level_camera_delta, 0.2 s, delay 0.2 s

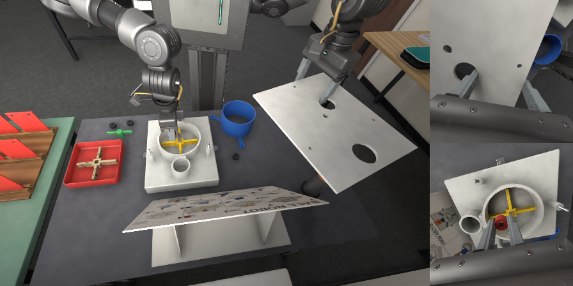R -115 513 403, 0 100 -1, -15 1 99, 24. L 275 331 427, 0 100 1, -45 0 89, 82. Base. Camera 667, 4 81 58, 100 -5 0

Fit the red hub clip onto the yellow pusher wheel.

R513506528501500500476 L500498500498500500490 B500500500
